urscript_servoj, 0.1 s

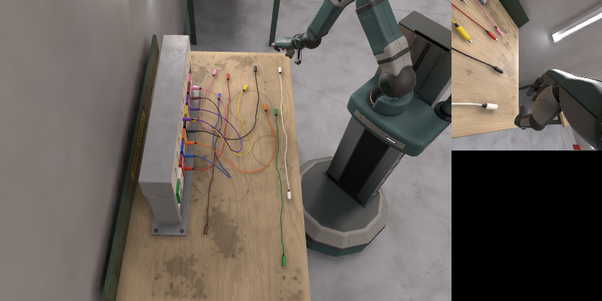R joints 96 41 122 -30 -26, 2 -532 100, -29 -19 -94, 25 -96 11, 15, tips 17 25 106, 17 68 108, 6 43 74. Torso joints 703. Base. Camera 1082 281 1340, -36 -40 -84, -74 67 0
servoj([1.6761, 0.7227, 2.1282, -0.5294, -0.4556])
rq_move(215)
set_thumb([0.017, 0.025, 0.106])
set_index([0.017, 0.068, 0.108])
set_middle([0.006, 0.043, 0.074])
set_torso([0.703])
set_base([0.000, 0.000, 0.0000])

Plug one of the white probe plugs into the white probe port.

servoj([1.6575, 0.7740, 2.1324, -0.6013, -0.6066])
rq_move(214)
set_base([0.000, 0.000, -0.0004])
